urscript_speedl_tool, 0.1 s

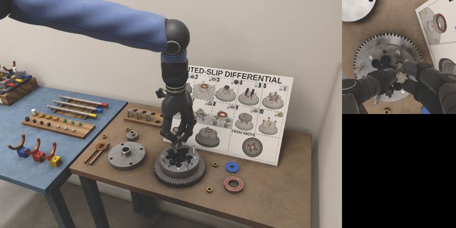R -9 611 744, 0 100 0, 74 0 67, 6, tips 0 -15 176, 15 13 177, -15 15 178. Base. Camera 1524, -3 57 82, 100 6 0

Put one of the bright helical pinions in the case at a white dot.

speedl(in_tool([-0.002, -0.003, -0.003, 0.00, 0.00, 0.00]), a=5)
rq_move(255)
set_thumb([0.000, 0.000, 0.000])
set_index([0.000, 0.000, 0.000])
set_middle([0.000, 0.000, 0.000])
set_base([0.000, 0.000, 0.00])
